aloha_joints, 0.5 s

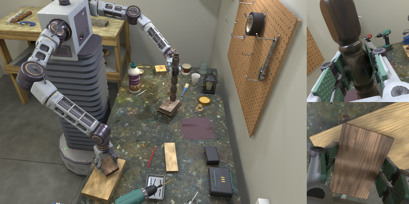R joints 53 86 -87 76 -83 55 -147, 411 -710 877, 1 1 -100, -72 -69 -1, 75. L joints 85 7 -122 51 49 47 48, 728 -167 1130, 19 -98 0, -98 -19 -2, 38. Torso joints 488. Camera 722 -1436 1914, -8 77 -63, 99 11 1
[1.482, 0.121, -2.135, 0.887, 0.859, 0.816, 0.832, 0.34, 0.923, 1.508, -1.525, 1.327, -1.443, 0.968, -2.559, 0.67, 0.488]

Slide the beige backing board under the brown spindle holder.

[1.482, 0.122, -2.133, 0.888, 0.861, 0.817, 0.831, 0.18, 0.886, 1.455, -1.543, 1.254, -1.413, 0.911, -2.605, 0.81, 0.488]
